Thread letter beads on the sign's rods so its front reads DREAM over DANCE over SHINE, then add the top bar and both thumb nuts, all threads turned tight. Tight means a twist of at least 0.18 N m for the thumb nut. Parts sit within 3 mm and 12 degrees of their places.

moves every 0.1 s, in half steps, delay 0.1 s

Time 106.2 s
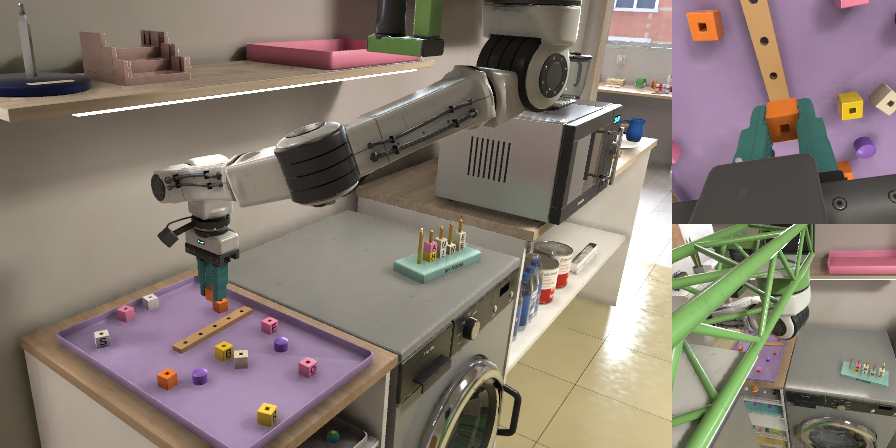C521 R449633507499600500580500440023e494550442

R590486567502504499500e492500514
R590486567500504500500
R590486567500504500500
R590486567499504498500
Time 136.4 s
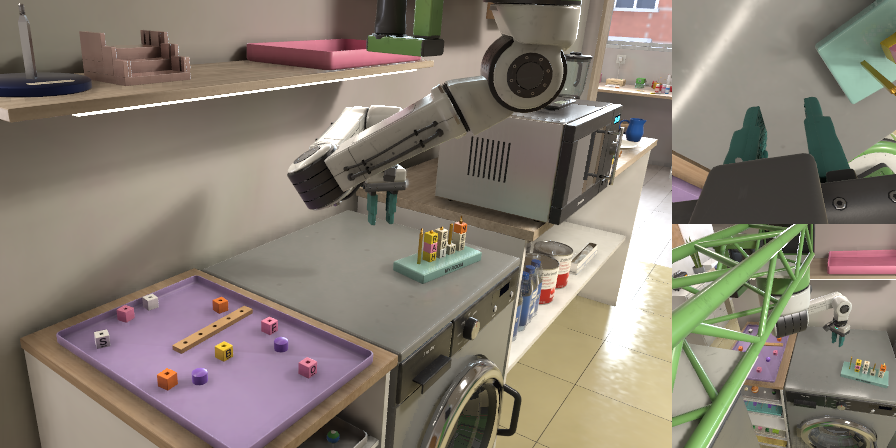C521 R526622576500600500595500532033e494574500

R451506481500462500500
R451506481500460500500
R453506479500460500500
R451504481499460503500
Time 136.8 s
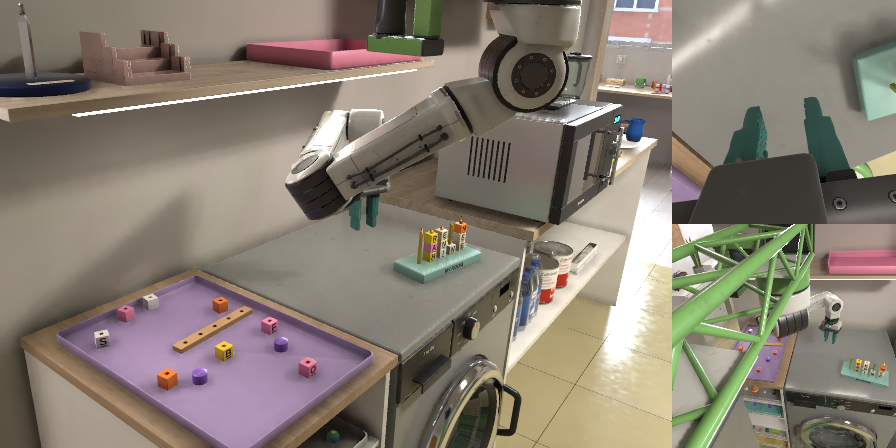C521 R516623572501600500581499558033e494575492

R451504481499460503500
R451506481500460500500
R450506479500462500500
R453506479500462500500e502504473
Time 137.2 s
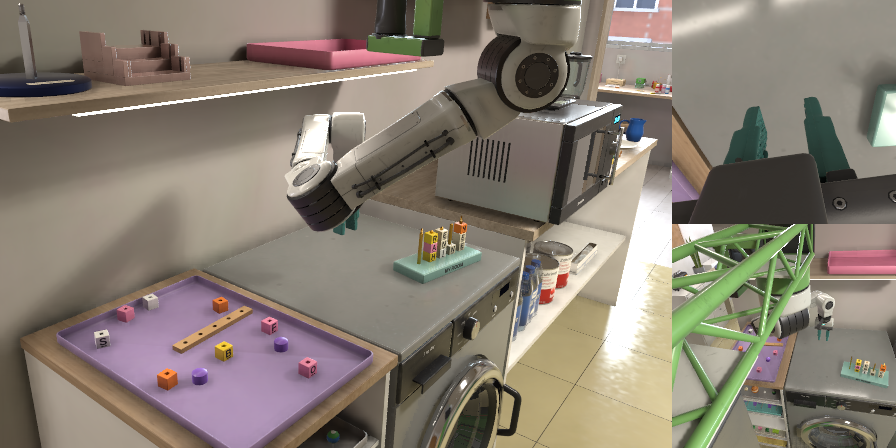C521 R505624567500600500561500579033e496577486

R453506479500460500500
R451504481500460500500
R451504481500460500500
R451506481500460500500
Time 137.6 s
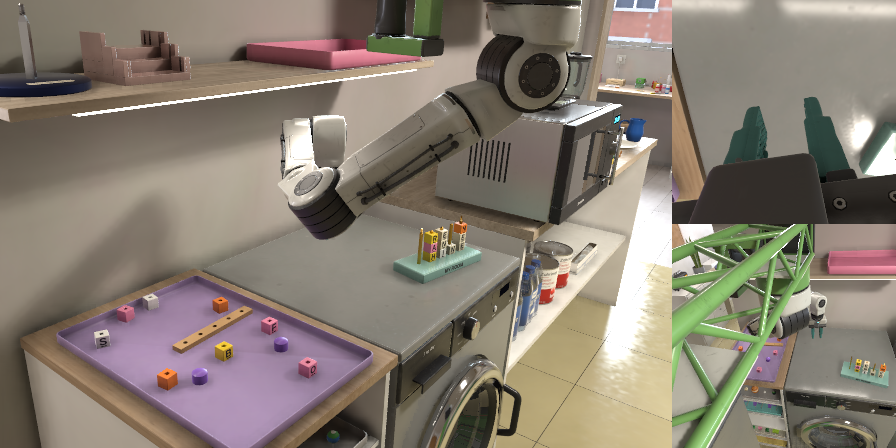C521 R495626563501600500536500593033e497579481

R451506481500460500500
R453506479498462501500
R451506481499462503500e501500486
R451506481501460502500e500498488
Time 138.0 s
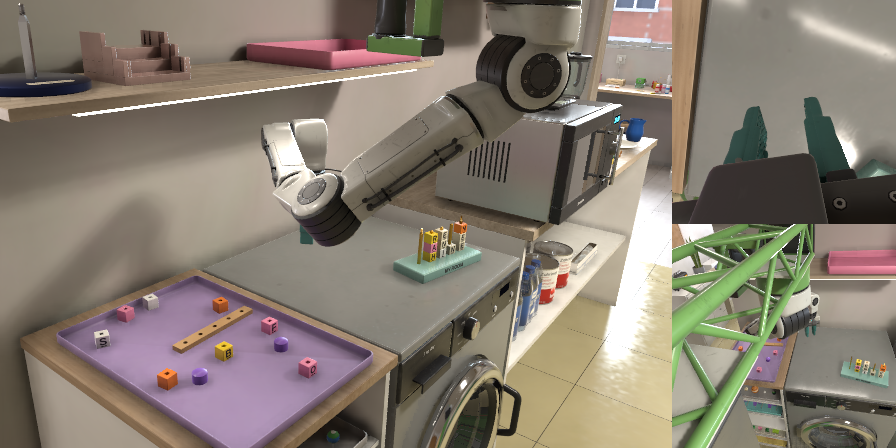C521 R484627559500600500508500600033e498580478

R451504481500460500500
R451504481500460500500
R451506481500462500500
R450506479500462500500
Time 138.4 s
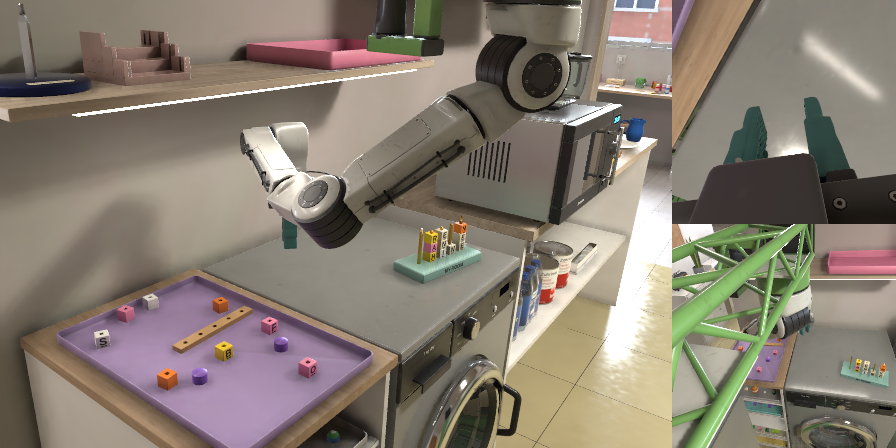C521 R474628555501600500479500598033e498580476

R451506481500460500500
R453506479501460502500
R451506481499460503500
R451504481498460501500e493492500
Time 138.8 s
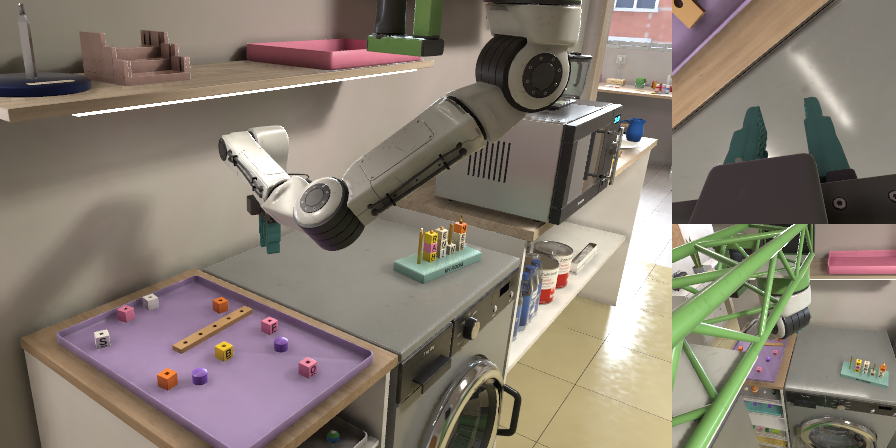C521 R463630550500600500451500587033e499581476

R452504482500462500500
R451504481501462502500
R453506479500460500500
R451506481500460500500
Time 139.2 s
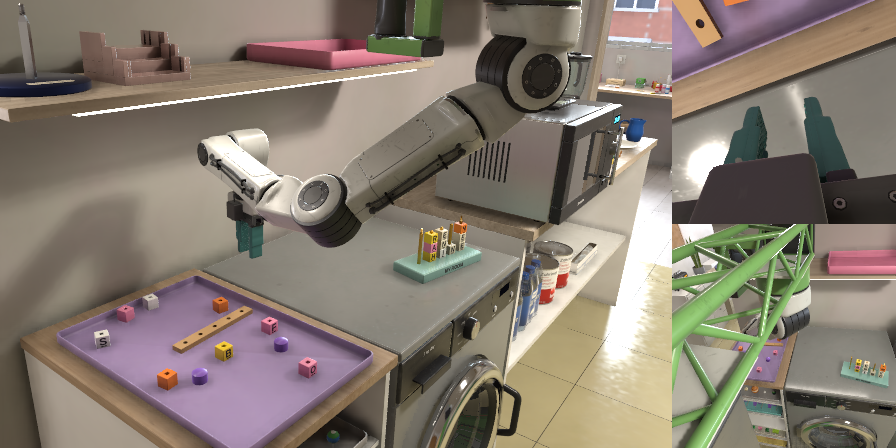C521 R453631546500600500428500570033e497579477

R451506481500460500500
R451504481499460503500
R451504481499462503500
R451504481500462500500e488482507
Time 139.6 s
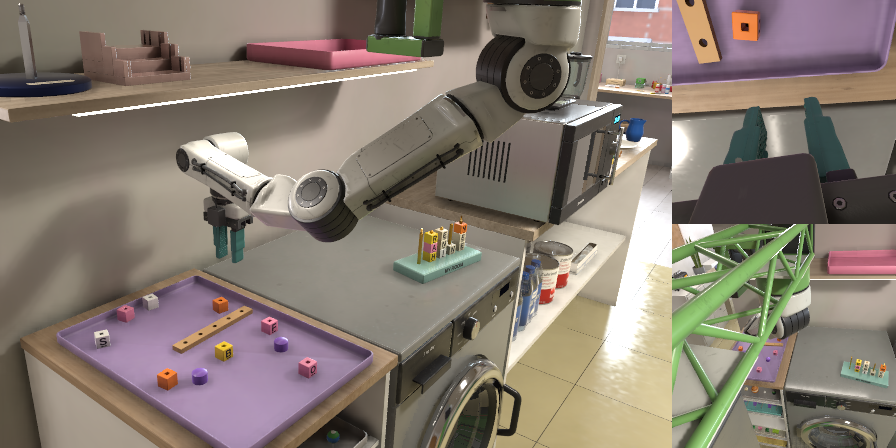C521 R443632542500600500411500546033e496577479

R450506479500460500500e486480508
R451506481501460502500
R451506481501460502500
R450504479500460500500
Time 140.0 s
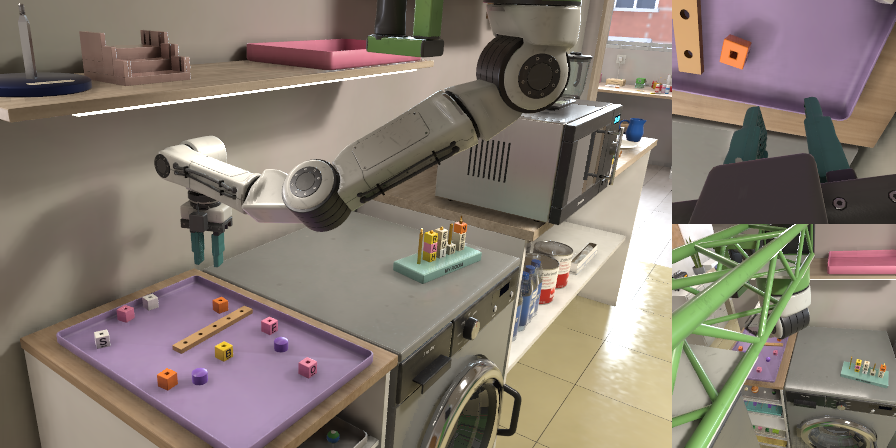C521 R432634538500600500402500518033e493574481

R451504481498462501500
R453504479498462501500
R451506481501460502500
R454506481501462502500
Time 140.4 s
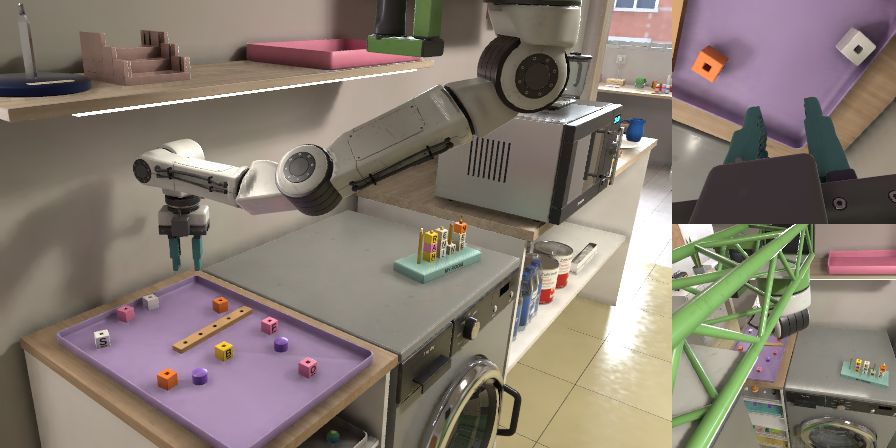C521 R422635534501600500401501489033e490568487

R457504484500466500500
R466502486498474501500
R476502491499482503500
R488500496501490502500
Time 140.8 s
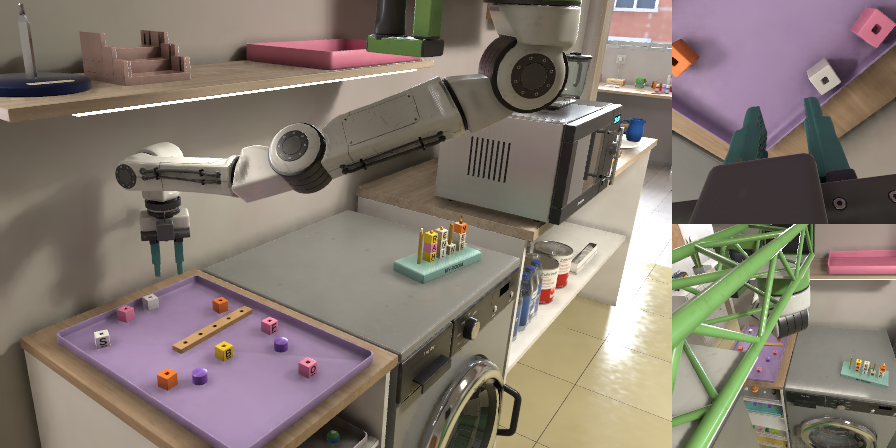C521 R414636531500600500405500470033e486561493

hold
R500498500
hold
hold
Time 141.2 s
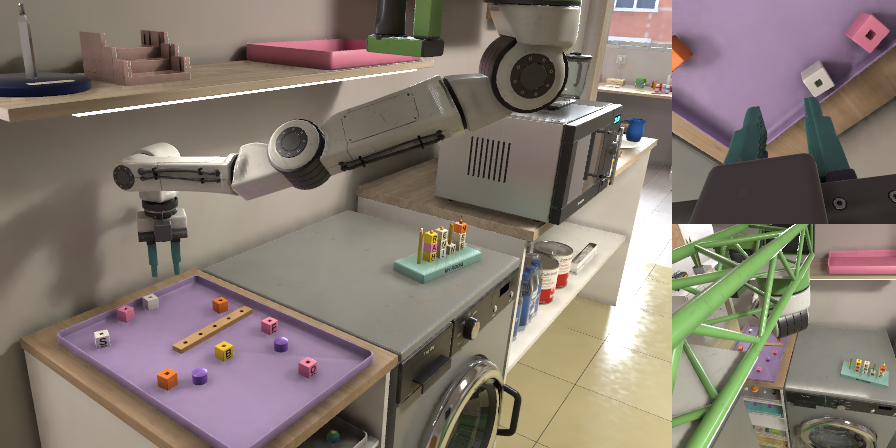C521 R414636531500600500405500468033e486561493

hold
R502500499500506500500
R504500500500514500500
R508502498500524500500
R511502496500532500500
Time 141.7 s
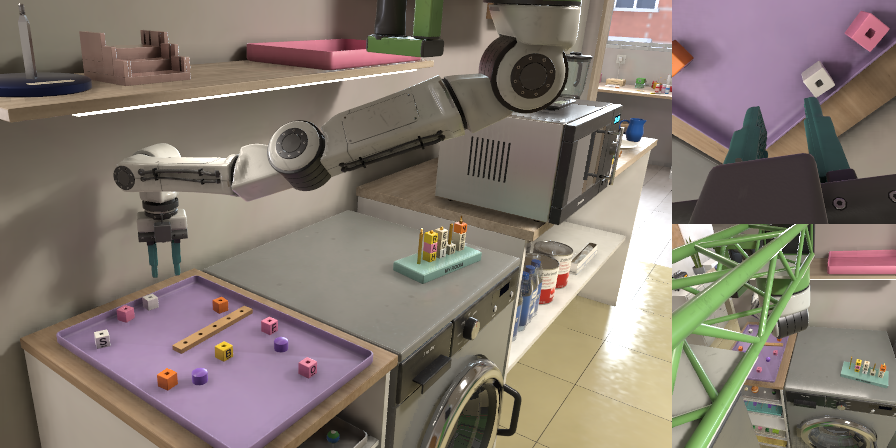C521 R414636531500600500403500475033e487562492

R513504494500536500500
R511504496500538500500
R511502496500538500500
R513502494500538500500e503506482
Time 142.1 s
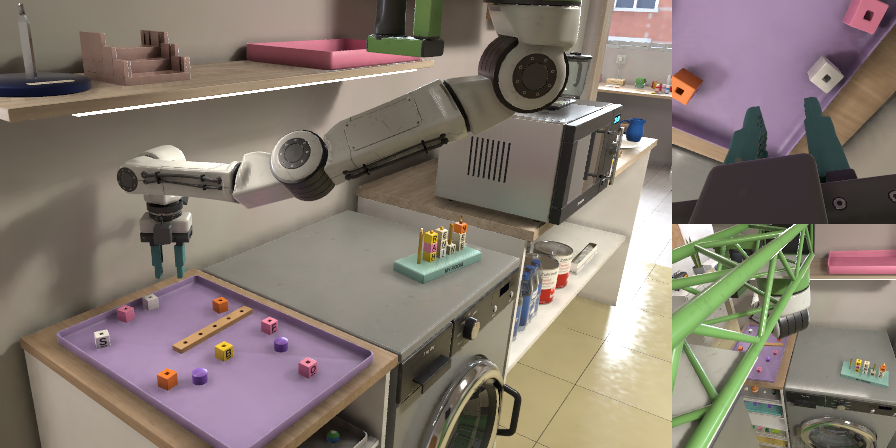C521 R417637530500600500400500505033e488565488

R513504494500540500500
R511502496500540500500
R513504494500540500500
R512502497500538500500
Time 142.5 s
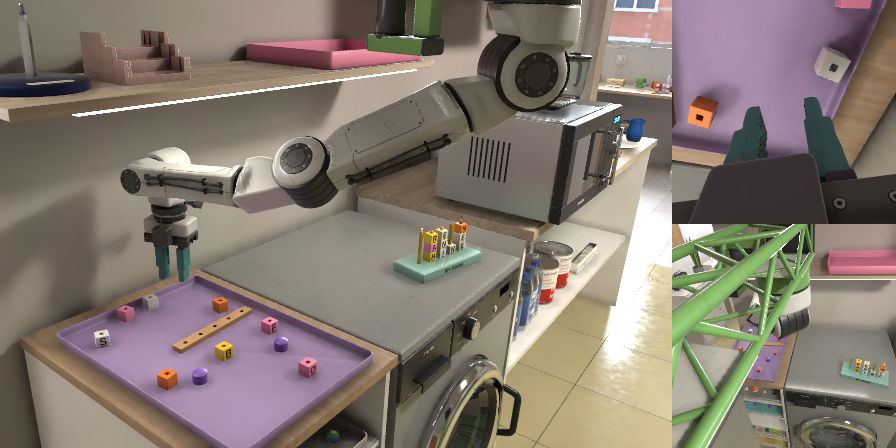C521 R419637529500600500405500530033e489567484

R513504494500538500500
R513504494500540500500
R513504494499540498500
R511502496499538498500
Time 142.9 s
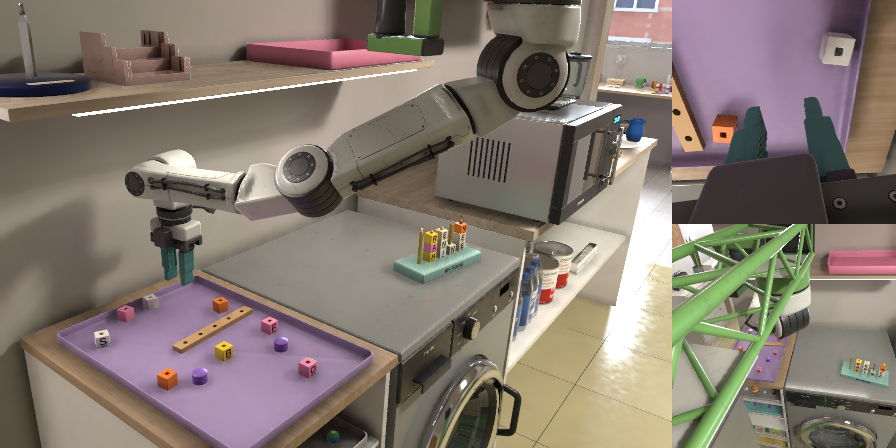C521 R422638528500600500417500556033e491569481

R512502497500538500500
R513502494500538500500
R511502496500538500500
R511504496500534500500
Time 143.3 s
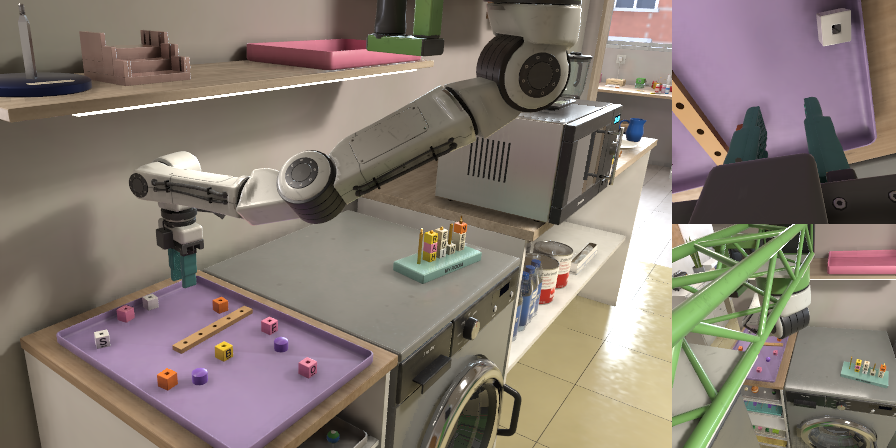C521 R424639527500600500436500577033e492571479

R509502499500528500500
R506502499500518500500
R502500499500510500500e497496495
Re497494495
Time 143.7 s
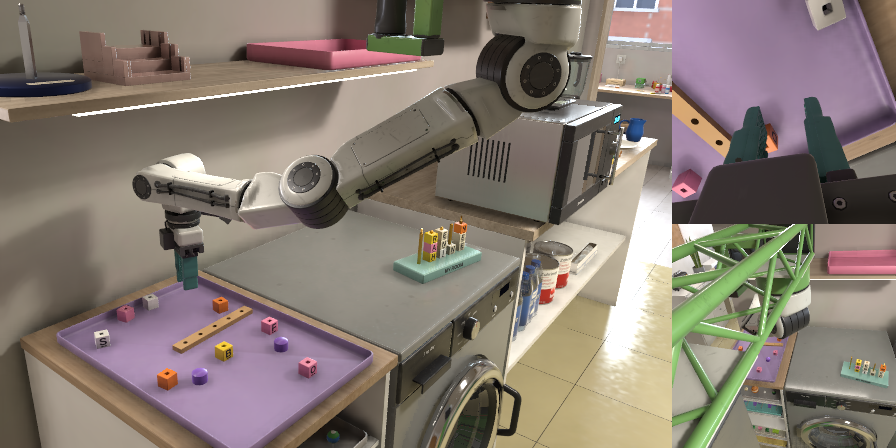C521 R426640526500600500451500587033e492572477

hold
hold
hold
B500505500
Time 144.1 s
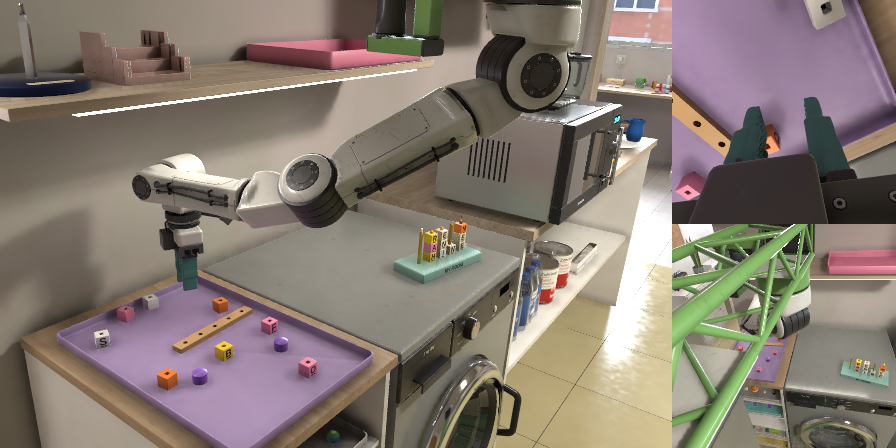C521 R426640526500600500451500587033e492571477

B500515500
B500525500
B500534501
R502498499 B500541501
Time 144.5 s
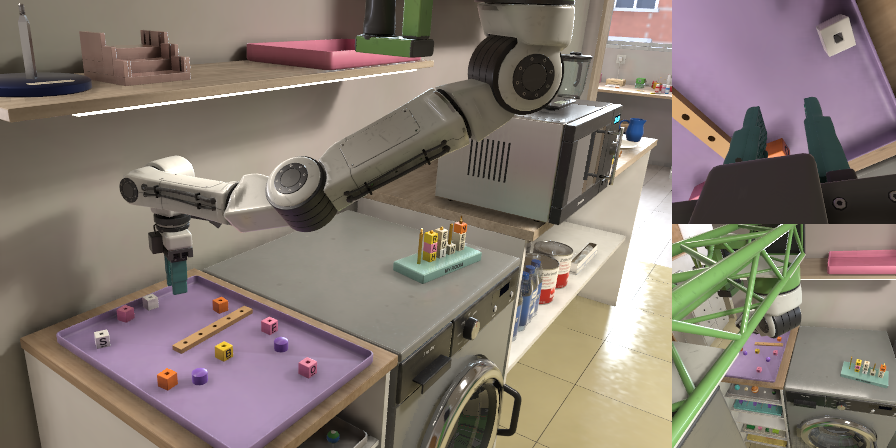C521 R419640518500600500451500587033e485571469

B500546501
B499549501
R500500500 B499550500
B500548501
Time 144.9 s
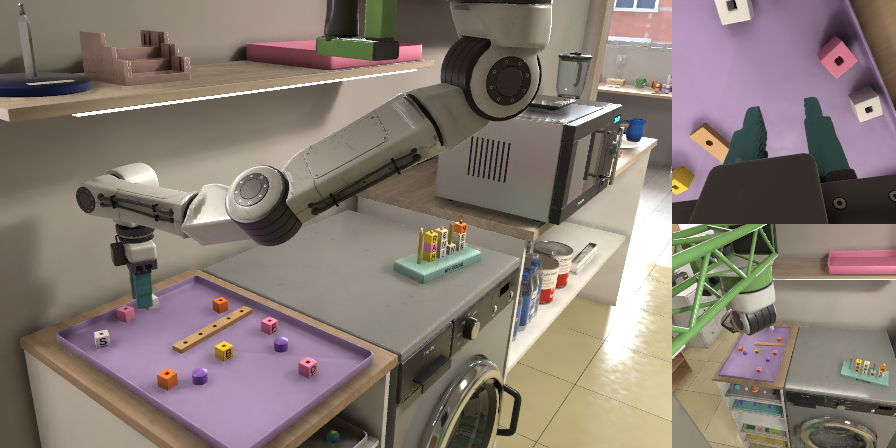C521 R405639502500600500451500587033e471571453

B500542501
B500535500
B500527500
B500517501
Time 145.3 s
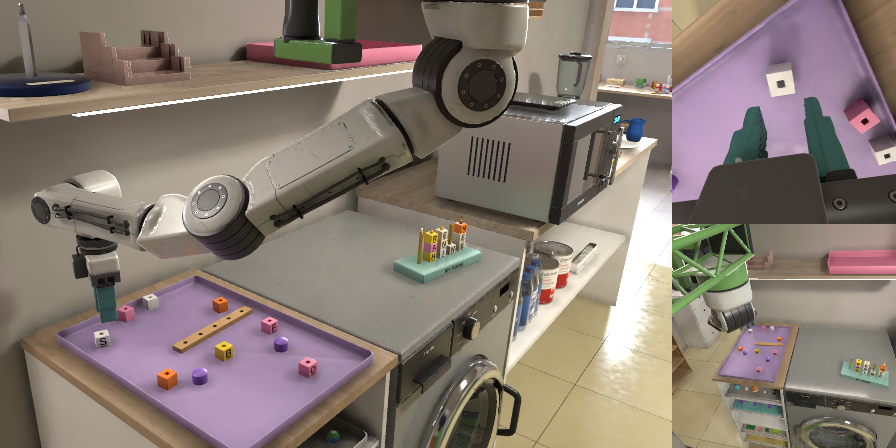C521 R394640490500600500451500587033e461571442

hold
hold
hold
hold
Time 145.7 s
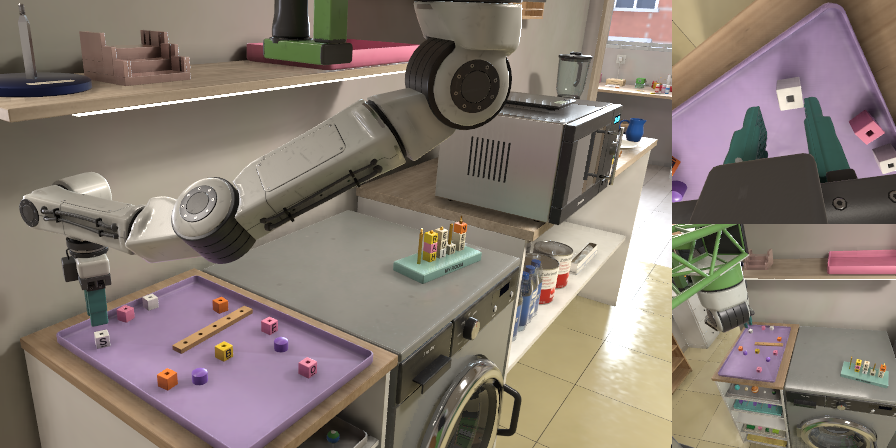C521 R393640489500600500451500587033e460571440

R502512503500502500500
R502526508
R503540510500502500500
R501544506500502500500
